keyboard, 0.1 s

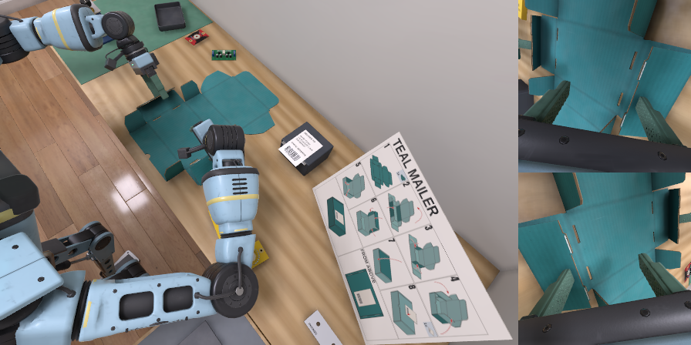R -133 686 433, -39 80 46, -52 -60 61, 89. L -288 685 617, 39 80 -45, -52 60 61, 91. Base. Camera 769, 4 89 45, 100 -5 0

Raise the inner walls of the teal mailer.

R> a3 f10 w4 x1 L> d4 f10 s4 x1
